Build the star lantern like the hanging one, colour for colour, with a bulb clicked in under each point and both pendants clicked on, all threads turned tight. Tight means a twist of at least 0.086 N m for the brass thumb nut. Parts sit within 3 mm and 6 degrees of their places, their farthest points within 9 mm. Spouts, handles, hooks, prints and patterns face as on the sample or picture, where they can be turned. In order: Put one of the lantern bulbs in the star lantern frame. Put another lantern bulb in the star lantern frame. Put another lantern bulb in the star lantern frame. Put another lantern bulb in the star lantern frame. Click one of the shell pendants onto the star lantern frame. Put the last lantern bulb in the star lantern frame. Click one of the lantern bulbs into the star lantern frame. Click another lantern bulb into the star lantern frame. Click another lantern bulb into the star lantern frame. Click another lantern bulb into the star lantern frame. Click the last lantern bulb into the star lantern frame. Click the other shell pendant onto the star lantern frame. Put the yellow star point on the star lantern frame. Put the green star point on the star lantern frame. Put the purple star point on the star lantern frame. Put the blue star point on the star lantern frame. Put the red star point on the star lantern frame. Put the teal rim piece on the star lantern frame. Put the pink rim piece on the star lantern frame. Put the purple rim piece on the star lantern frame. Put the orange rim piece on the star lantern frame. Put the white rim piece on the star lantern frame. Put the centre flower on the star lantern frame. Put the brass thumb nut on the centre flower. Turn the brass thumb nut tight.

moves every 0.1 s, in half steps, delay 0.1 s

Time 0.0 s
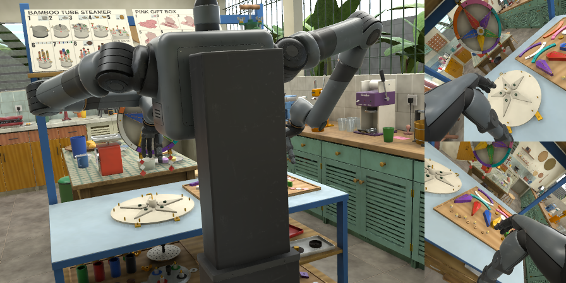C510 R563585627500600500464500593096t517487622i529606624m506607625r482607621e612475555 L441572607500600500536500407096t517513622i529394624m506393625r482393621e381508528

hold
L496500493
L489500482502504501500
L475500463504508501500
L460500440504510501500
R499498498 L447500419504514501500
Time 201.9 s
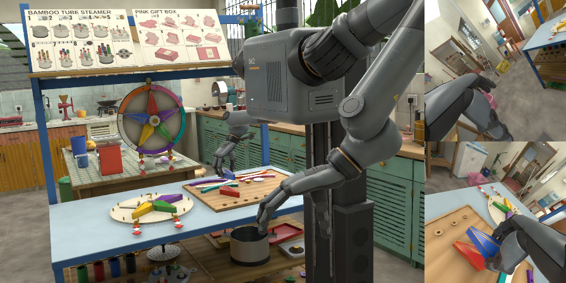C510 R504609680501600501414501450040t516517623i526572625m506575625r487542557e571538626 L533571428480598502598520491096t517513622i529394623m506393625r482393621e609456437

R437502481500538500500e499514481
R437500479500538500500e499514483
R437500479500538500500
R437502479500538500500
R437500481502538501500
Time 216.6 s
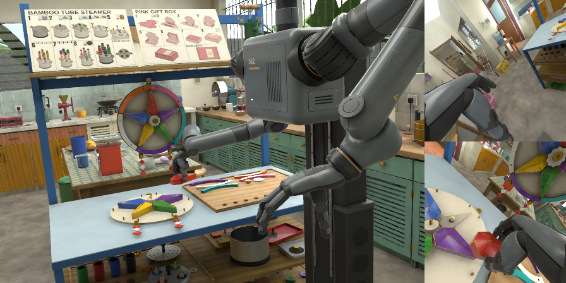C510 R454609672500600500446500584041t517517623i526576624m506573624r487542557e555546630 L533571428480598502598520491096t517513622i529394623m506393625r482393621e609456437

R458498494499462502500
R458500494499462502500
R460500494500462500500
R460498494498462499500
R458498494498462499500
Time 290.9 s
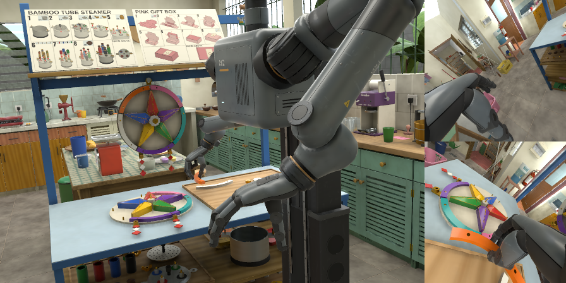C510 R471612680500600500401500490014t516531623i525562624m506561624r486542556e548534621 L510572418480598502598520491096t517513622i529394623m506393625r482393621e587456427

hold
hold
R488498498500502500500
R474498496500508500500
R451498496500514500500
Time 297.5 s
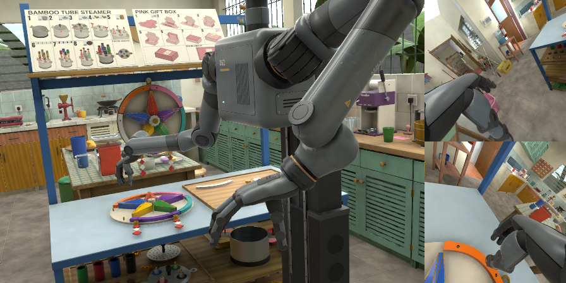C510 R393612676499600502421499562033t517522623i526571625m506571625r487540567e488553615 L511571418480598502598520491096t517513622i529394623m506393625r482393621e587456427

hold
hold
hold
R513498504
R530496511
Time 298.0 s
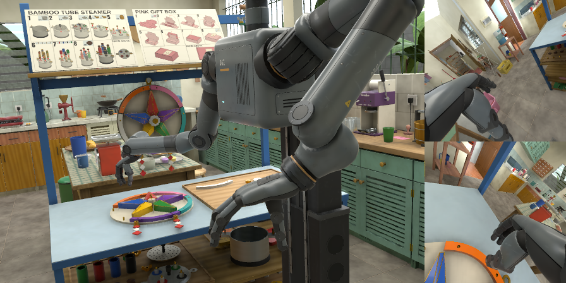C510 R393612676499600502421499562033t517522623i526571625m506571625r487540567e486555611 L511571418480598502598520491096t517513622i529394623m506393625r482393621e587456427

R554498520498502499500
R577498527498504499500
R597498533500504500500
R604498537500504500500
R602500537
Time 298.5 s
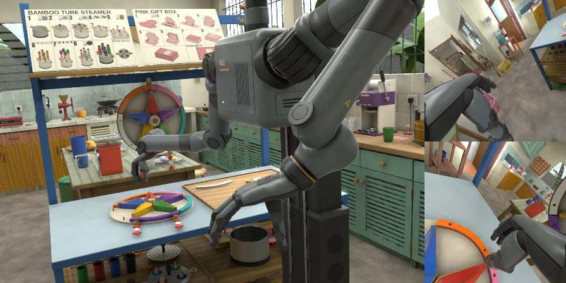C510 R412612683500600501423499564033t517522623i526571625m506571625r487540567e499557612 L511572418480598502598520491096t517513622i529394623m506393625r482393621e587456427

R602502537498504499500
R604500537
R604500537500504500500
R602500537500506500500
R602500537
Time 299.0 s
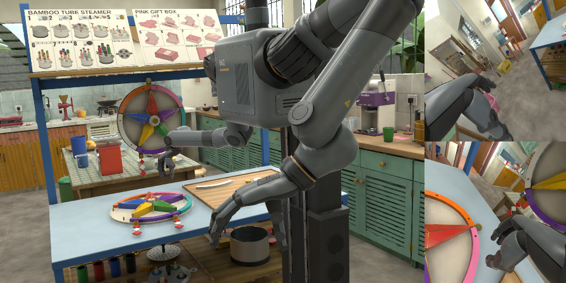C510 R440612693500600501425499567033t517522623i526571625m506571625r487540567e519555613 L511572418480598502598520491096t517513622i529394623m506393625r482393621e587456427

R602500537498504499500
R602500537498504499500
R603500539500504500500e546482501
R604500537500504500500
R602500537500504500500
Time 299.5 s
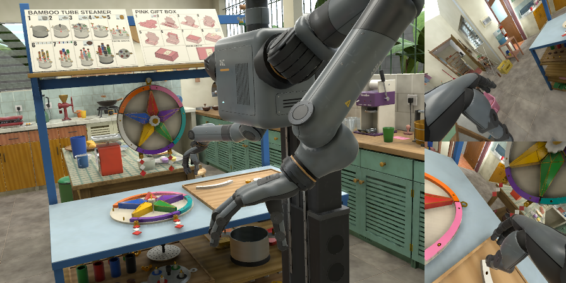C510 R469612703500600501428499569033t517522623i526571625m506571625r487540567e534550614 L511572418480598502598520491096t517513622i529394623m506393625r482393621e587456427

R602498537500504500500
R604500537498504499500
R600504536498504499500
R588518533500504500500
R571536527500504500500
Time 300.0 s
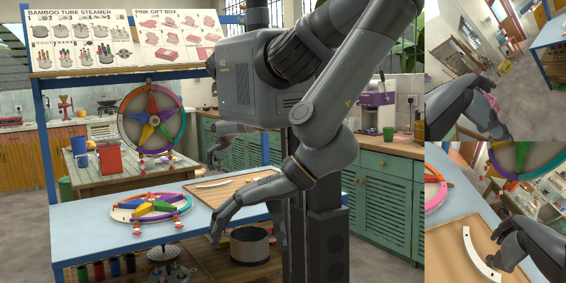C510 R496613713500600500431500572033t517522623i526571625m506571625r487540567e543543616 L511571418480598502598520491096t517513622i529394623m506393625r482393621e587456427

R545554518
R521560508
R506548502
R500530500
hold
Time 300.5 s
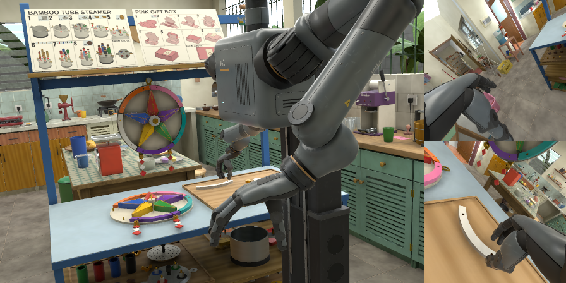C510 R505626717500600499432500573033t517522623i526571625m506571625r487540567e539542620 L510571418480598502598520491096t517513622i529394623m506393625r482393621e587456427

hold
R502498501
hold
R500502500
R501510498
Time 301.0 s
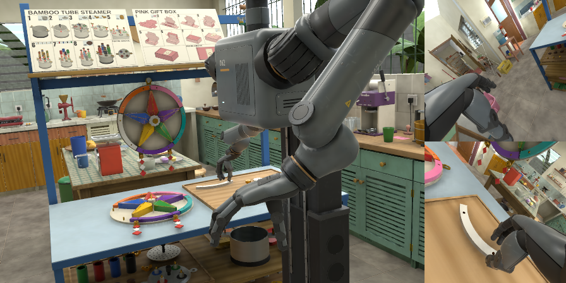C510 R505627716500600500432500573033t517522623i526571625m506571625r487540567e538543621 L511572418480598502598520491096t517513622i529394623m506393625r482393621e587456427

R501520496502502499500
R501522496
R501520498
R500510500
hold
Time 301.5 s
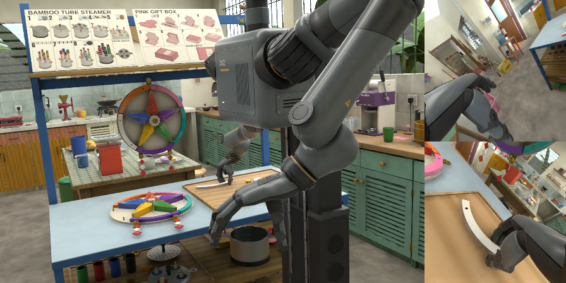C510 R505631716500600501432500574033t517522623i526571625m506571625r487540567e536544621 L511572418480598502598520491096t517513622i529394623m506393625r482393621e587456427

hold
Rt500504500i499493499m500495500
hold
Rm500495500
Rt500503500i500496500m500495500
Rt500503500i500497500m500495500
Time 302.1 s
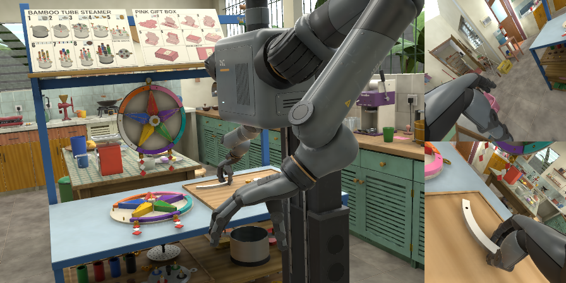C510 R505631716500600501432500574023t517525623i525565624m506566625r487540567e536544621 L511571418480598502598520491096t517513622i529394623m506393625r482393621e587456427

Rt500504500i500496500m500495500
Rt500504500i500496500m500495500
Rt500499500i500501500m500495500
Rt501504499i500499499m500498499
Rt501512497i500496498m500496497r500501498
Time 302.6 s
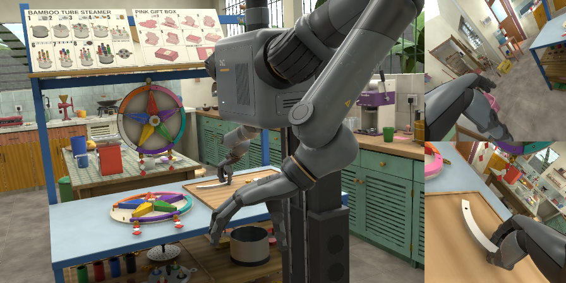C510 R505631716500600501432500574018t516526624i525562625m506560625r487540567e536544621 L511572418480598502598520491096t517513622i529394623m506393625r482393621e587456427

Rt502520494i499492497m500494496r500500497
Rt502520494i499491497m500492496
Rr500500497
Rr500500497
hold
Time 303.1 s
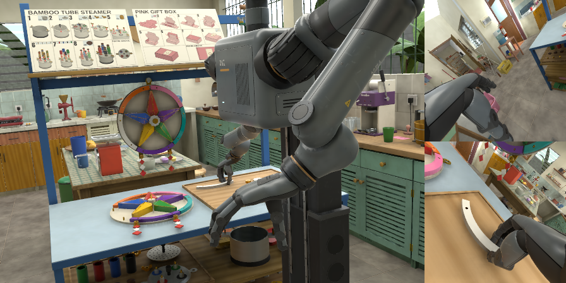C510 R505631716500600501432500574015t517529623i525562624m506560624r487540563e536544621 L511571418480598502598520491096t517513622i529394623m506393625r482393621e587456427

Rr500500497
hold
hold
R500492500r500501498
R500478500
R500458500
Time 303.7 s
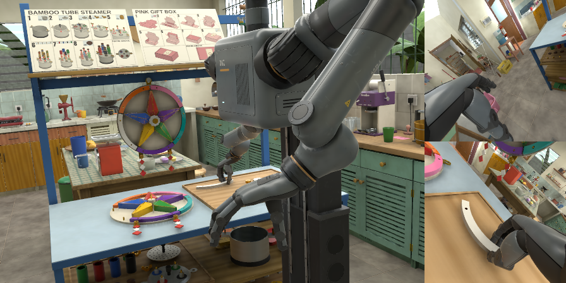C510 R505630716500600501432500574015t517529623i525562624m506560624r487541559e536544621 L511571418480598502598520491096t517513622i529394623m506393625r482393621e587456427

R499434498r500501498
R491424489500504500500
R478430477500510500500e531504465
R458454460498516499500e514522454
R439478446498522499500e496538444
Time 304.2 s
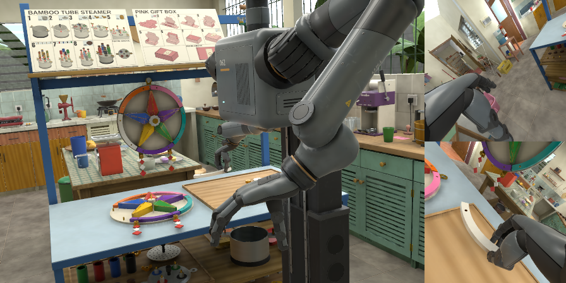C510 R502613713501600501436500577015t517530623i525562624m506560624r487542556e545543614 L511571418480598502598520491096t517513622i529394623m506393625r482393621e587456427

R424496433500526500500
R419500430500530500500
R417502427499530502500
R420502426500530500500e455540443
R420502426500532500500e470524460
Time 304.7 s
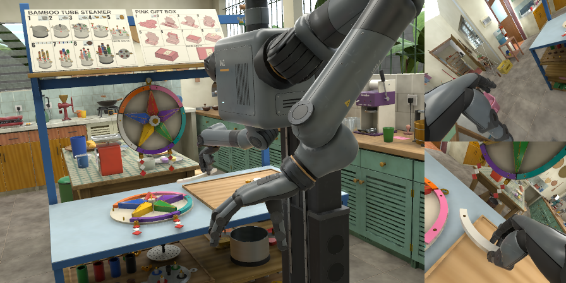C510 R481611694500600500458500591015t517530623i525562624m506560624r487542556e539555598 L511571418480598502598520491096t517513622i529394623m506393625r482393621e587456427

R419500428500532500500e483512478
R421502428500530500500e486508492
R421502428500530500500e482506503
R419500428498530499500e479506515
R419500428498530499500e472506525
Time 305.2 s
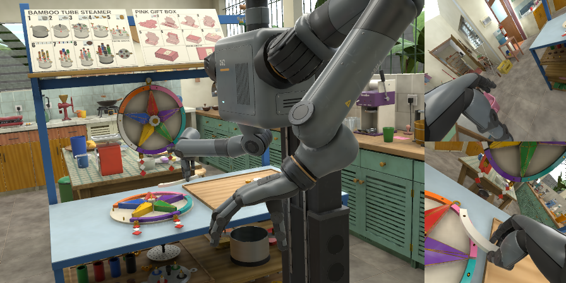C510 R459612674500600500486500599015t517530623i525562624m506560624r487542556e533559591 L511571418480598502598520491096t517513622i529394623m506393625r482393621e587456427

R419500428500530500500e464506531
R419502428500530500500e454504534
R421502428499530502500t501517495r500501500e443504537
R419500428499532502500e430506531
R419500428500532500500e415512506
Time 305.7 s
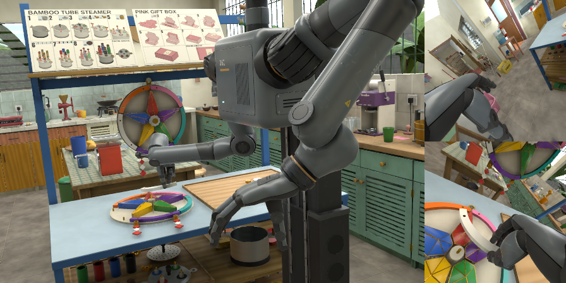C510 R438612654500600500515500599015t517530623i525562624m506560624r486543556e522561600 L511572418480598502598520491096t517513622i529394623m506393625r482393621e587456427

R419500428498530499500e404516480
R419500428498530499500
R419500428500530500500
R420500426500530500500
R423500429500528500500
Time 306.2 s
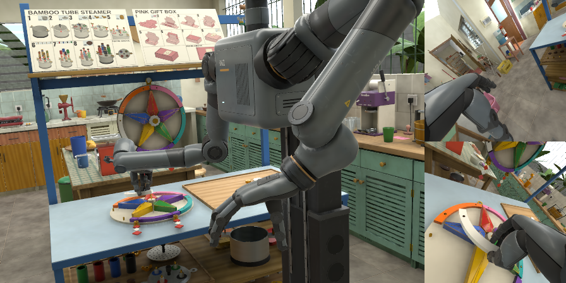C510 R415612634500600500543500590015t516530623i525561624m506560624r486543556e496564594 L510572418480598502598520491096t517513622i529394623m506393625r482393621e587456427

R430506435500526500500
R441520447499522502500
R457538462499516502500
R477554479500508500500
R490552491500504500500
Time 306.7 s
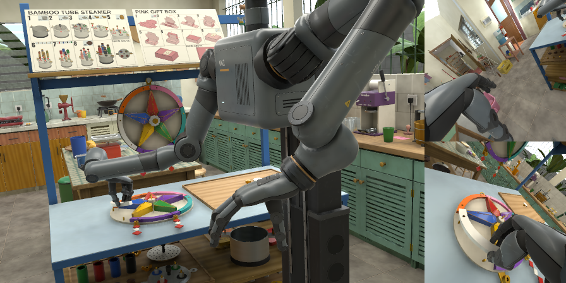C510 R400618620500600500560500580015t516530623i525561624m506560624r486543556e473559584 L510572418480598502598520491096t517513622i529394623m506393625r482393621e587456427

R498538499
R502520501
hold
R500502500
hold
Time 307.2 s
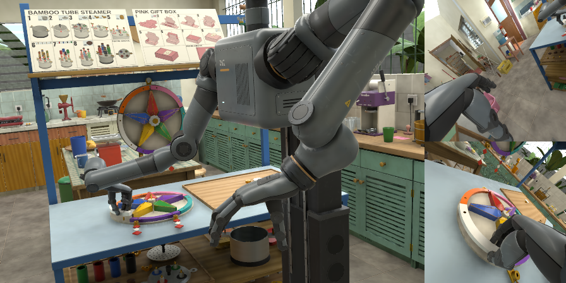C510 R399625619500600500561500579015t516530623i525561624m506560624r486543556e470558583 L511572418480598502598520491096t517513622i529394623m506393625r482393621e587456427

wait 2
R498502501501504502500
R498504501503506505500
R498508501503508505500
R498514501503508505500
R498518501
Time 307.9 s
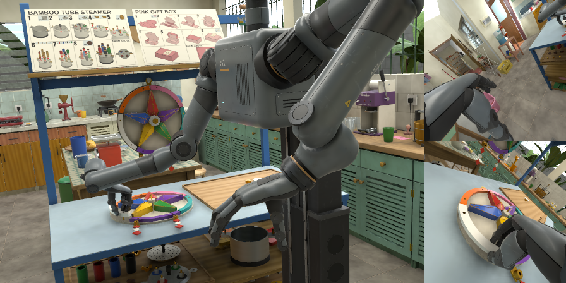C510 R399626619497600502564500577015t516529623i525561624m506560624r486543556e470558582 L511572418480598502598520491096t517513622i529394623m506393625r482393621e587456427

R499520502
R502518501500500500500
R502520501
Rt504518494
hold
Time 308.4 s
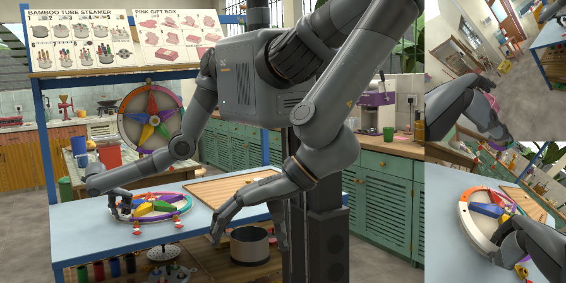C510 R398629619495600504565500576015t515529623i525560623m506560624r486543556e468557582 L511572418480598502598520491096t517513622i529394623m506393625r482393621e587456427

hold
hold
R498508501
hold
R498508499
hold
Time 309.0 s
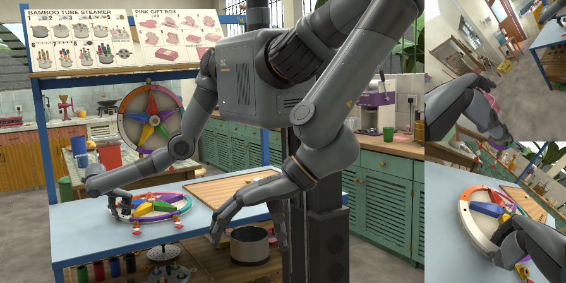C510 R398629619495600504566500576015t516529623i525560623m506560624r486543556e468557582 L511572418480598502598520491096t517513622i529394623m506393625r482393621e587456427

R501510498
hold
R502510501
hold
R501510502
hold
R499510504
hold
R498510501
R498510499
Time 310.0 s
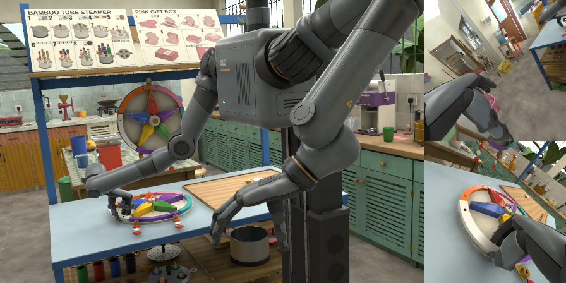C510 R398630619495600504565500576015t516529623i525560623m506560623r486543556e468557582 L511572418480598502598520491096t517513622i529394623m506393625r482393621e587456427

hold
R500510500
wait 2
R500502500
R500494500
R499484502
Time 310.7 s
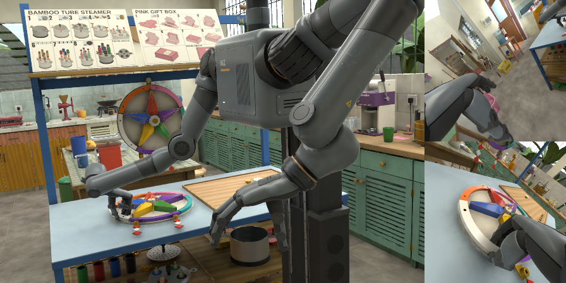C510 R398629619495600504565500576015t516529623i525560623m506560624r486543556e468557582 L511572418480598502598520491096t517513622i529394623m506393625r482393621e587456427

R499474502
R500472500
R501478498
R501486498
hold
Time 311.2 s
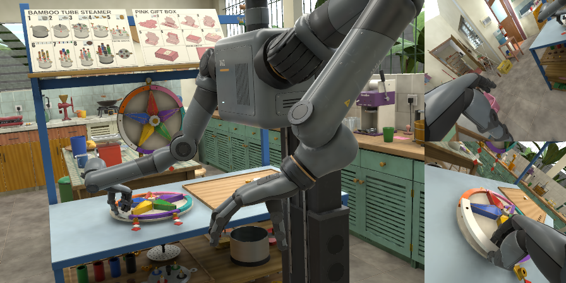C510 R398625620495600503565500576015t517530623i525561624m506561624r486543556e470558582 L511571418480598502598520491096t517513622i529394623m506393625r482393621e587456427

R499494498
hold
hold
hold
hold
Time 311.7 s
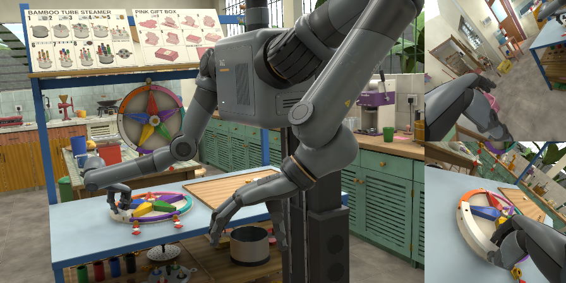C510 R398624619495600503565501576015t517530623i525561624m506560624r486543556e470558582 L511572418480598502598520491096t517513622i529394623m506393625r482393621e587456427

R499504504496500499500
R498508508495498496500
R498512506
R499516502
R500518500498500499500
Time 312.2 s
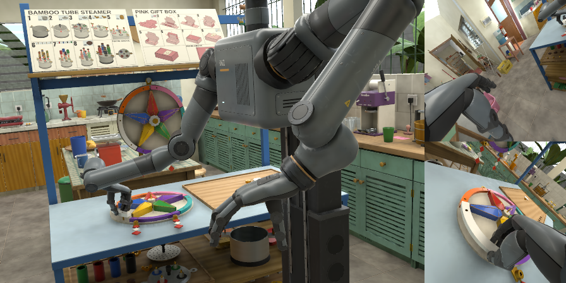C510 R398626620497600501565501576015t517530623i525561624m506560624r486543556e468557583 L511571418480598502598520491096t517513622i529394623m506393625r482393621e587456427

R500518500
R499516502
R498512501
R498508501
R499502502
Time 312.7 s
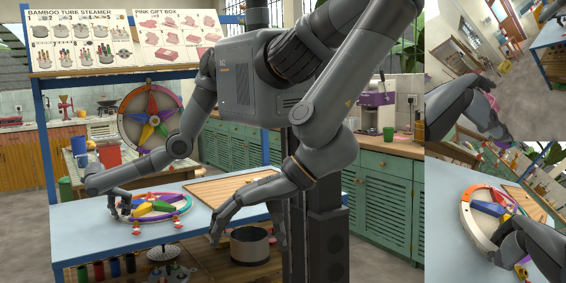C510 R398630620498600500565502576015t517530623i525561624m506560624r486543556e467556582 L511572418480598502598520491096t517513622i529394623m506393625r482393621e587456427

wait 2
Rt502513496i499493498m500494498
Rt501505499i500498499m500498499
Rt500499500i500501500m500501500
Rt500499500i500501500
Rt500499500i500502500m500502500
Rt500498500i500503500m500503500
Rt500498500i500503500m500503500
hold
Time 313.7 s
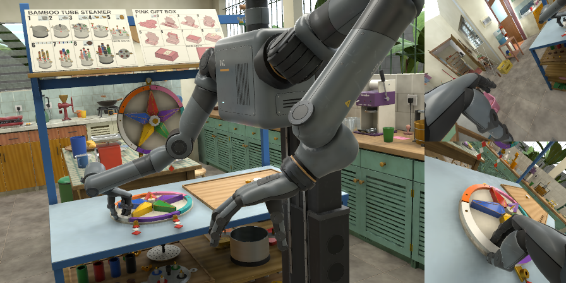C510 R398630620497600500565502576020t517527623i525564624m506562624r486543556e467556582 L511572418480598502598520491096t517513622i529394623m506393625r482393621e587456427

Ri500502500m500504500r500499504
Ri500502500m500504500r500498506
Rr500497507
Ri500502501r500499506
R500498500t500500501
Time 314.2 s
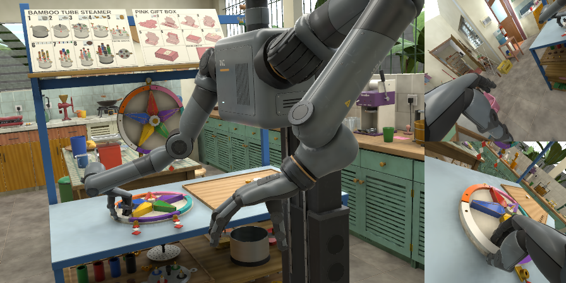C510 R398630620497600500565502576026t516525623i525567624m506568624r487540563e467556583 L511572418480598502598520491096t517513622i529394623m506393625r482393621e587456427

R500488500r500500503
R500476500
R500456500e514506508
R500438500
R500438500
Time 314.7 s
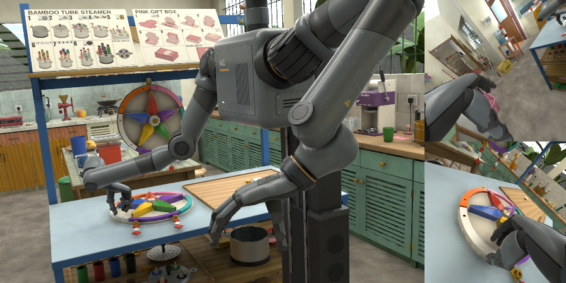C510 R398623620497600500565502576027t516525624i525569625m506568624r487540567e468557583 L511572418480598502598520491096t517513622i529394623m506393625r482393621e587456427

R500446500
R500462500
R500478500
R500492500
hold
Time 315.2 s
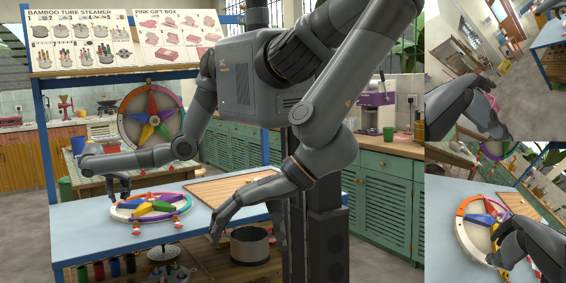C510 R398612620497600500565502576027t516525624i525569625m506568624r487540567e471558584 L511572418480598502598520491096t517513622i529394623m506393625r482393621e587456427

R500500500
hold
R502498501t500498500i500502500m500502501
R510500507t500492500i501507500m500508501
R526500518500498500500t500487500i501513500m500513501
R550500534500496500500t501484500i502516500m500516500
R571500548500496500500
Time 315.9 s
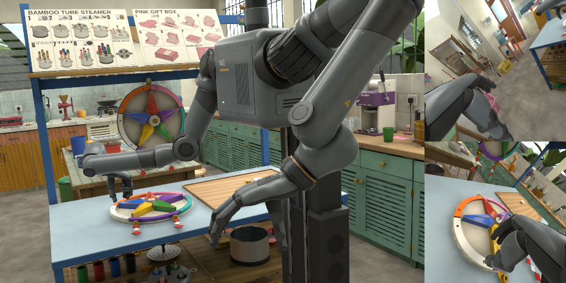C510 R400612622497600500565502576040t516519624i526575625m506575625r487540567e473559585 L510572418480598502598520491096t517513622i529394623m506393625r482393621e587456427

R583500558500494500500
R590500562500494500500e585516532
R592500563501494498500e586510532
R590500562501494498500e584506527
R590500562
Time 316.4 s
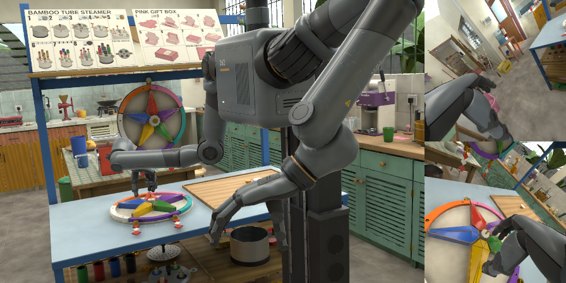C510 R422611637497600500560501580063t517507624i527587625m506586625r487540567e495564592 L511571418480598502598520491096t517513622i529394623m506393625r482393621e587456427

R590500562500496500500
R590500562500494500500
R590500562501494498500e578486519
R592500563501494498500
R591500565500494500500e574478518
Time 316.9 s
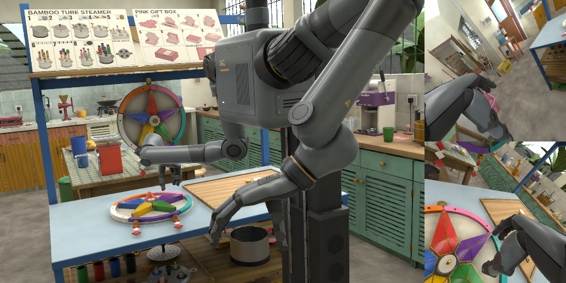C510 R447612655498600500556501583063t517507624i527587625m506586625r487540567e517563597 L511572418480598502598520491096t517513622i529394623m506393625r482393621e587456427

R590500562500494500500e581464535
R590498562500494500500e588446554
R590500562500496500500e585436557
R592500563501496498500e573444536
R590500562500494500500e559456513
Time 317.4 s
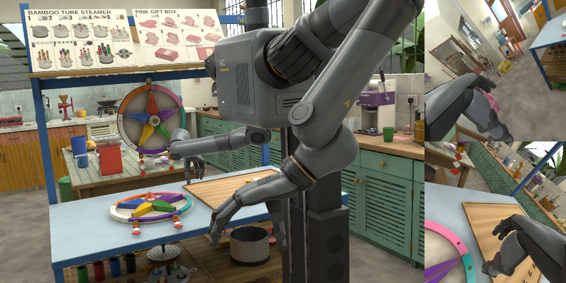C510 R472612672498600500552501585063t517507624i527587625m506586625r487540567e539551607 L511572418480598502598520491096t517513622i529394623m506393625r482393621e587456427

R590498562500494500500e549462502
R590498562500494500500e544466501
R592500563500494500500e539466503
R592500563501496498500e532468503
R592498563501496498500e523478499
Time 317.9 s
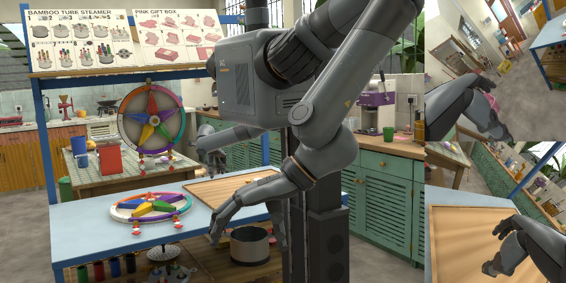C510 R497612689498600499547501588063t517507624i527587625m506586625r487540567e552540610 L511572418480598502598520491096t517513622i529394623m506393625r482393621e587456427

R590500562500494500500
R590500562502494501500
R590498562502494501500
R590498562500496500500
R589500564501496498500e494496513
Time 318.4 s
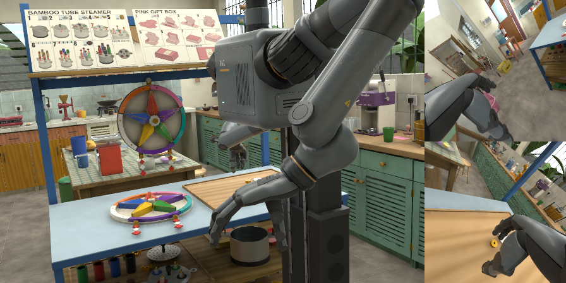C510 R522612706499600500542501591063t517507624i527587625m506586625r487540567e558534611 L511572418480598502598520491096t517513622i529394623m506393625r482393621e587456427

R587502564502494499500e479518508
R578522553e469524512
R563540542500496500500e463516525
R536556525e459516525
R516562511
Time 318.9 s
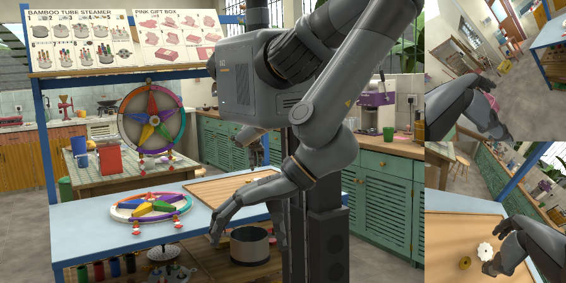C510 R544616722499600499538501592063t517507624i527587625m506586625r487540567e552536616 L511572418480598502598520491096t517513622i529394623m506393625r482393621e587456427

R503550503
R500532500
hold
R499504498
hold
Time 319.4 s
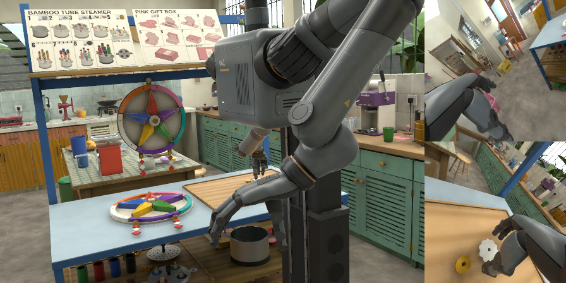C510 R546627723499600499538501593063t517507624i527587625m506586625r487540567e544539620 L510571418480598502598520491096t517513622i529394623m506393625r482393621e587456427

hold
R498512501
R496522501502500499500
R498522501
R500520500
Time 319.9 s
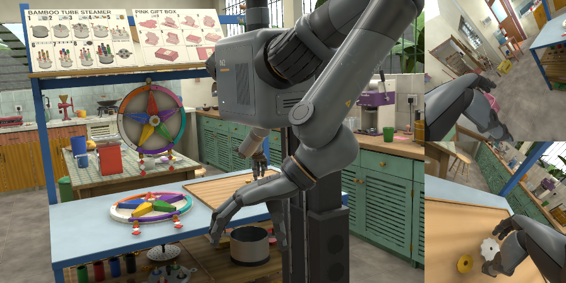C510 R546629723500600500538500593063t517507624i527587625m506586625r487540567e542540620 L511572418480598502598520491096t517513622i529394623m506393625r482393621e587456427

hold
R500504500
Rm500501500
hold
Rt500502500i500498500m500497500
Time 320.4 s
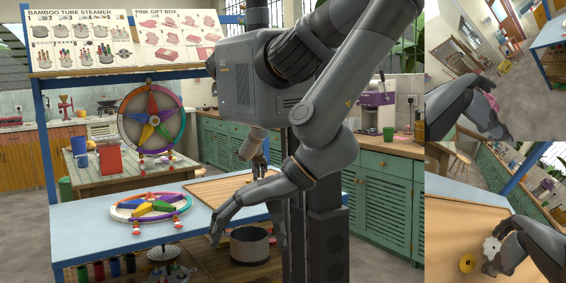C510 R546632723500600501538499593063t517507624i527587625m506586625r487540567e540541621 L511572418480598502598520491096t517513622i529394623m506393625r482393621e587456427

Rt500504500i500496500m500495500
hold
Ri500496500m500495500
Rt500504500i500496500m500495500
Rt500504500i500496500m500495500
Rt500504500i500495500m500495500
